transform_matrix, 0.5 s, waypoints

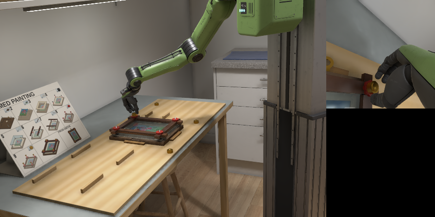R 343 -587 91, -30 -6 -95, 18 -98 0, 30, tips 15 24 124, 23 69 125, 6 69 126, -10 40 66. Base. Camera 997 1064 648, -42 -86 -30, -88 46 -7
matrix: 0.938 0.181 -0.296 0.343 0.172 -0.983 -0.057 -0.587 -0.301 0.002 -0.954 0.091; gripper: 0.030; thumb: 0.015 0.024 0.124; index: 0.023 0.069 0.125; middle: 0.006 0.069 0.126; ring: -0.010 0.040 0.066
base: 0.000 0.000 0.000

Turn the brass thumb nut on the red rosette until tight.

matrix: 0.944 0.180 -0.275 0.343 0.174 -0.984 -0.047 -0.586 -0.279 -0.004 -0.960 0.080; thumb: 0.015 0.024 0.123; index: 0.023 0.069 0.126; middle: 0.006 0.069 0.124; ring: -0.009 0.040 0.066
